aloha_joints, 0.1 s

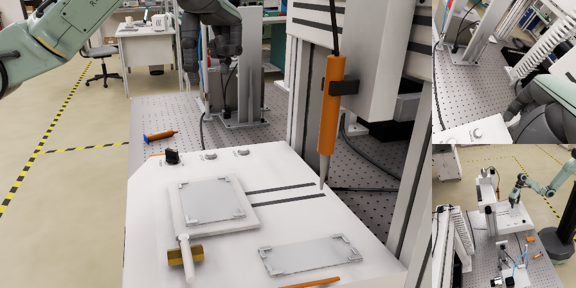R joints 6 23 106 25 -99 -34, 648 40 316, 1 -1 -100, 78 62 0, 47, tips 20 10 149, 20 100 150, 8 53 90, -13 48 80. Torso joints 763. Camera 526 -615 472, 17 89 -43, 98 -21 -3
[0.105, 0.407, 1.846, 0.438, -1.735, -0.593, 0.41, 0.020, 0.010, 0.149, 0.020, 0.100, 0.150, 0.008, 0.053, 0.090, -0.013, 0.048, 0.080, 0.763]

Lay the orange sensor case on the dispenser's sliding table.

[0.044, 0.387, 1.811, 0.501, -1.740, -0.706, 0.34, 0.020, 0.011, 0.149, 0.020, 0.101, 0.150, 0.008, 0.053, 0.089, -0.013, 0.049, 0.080, 0.763]
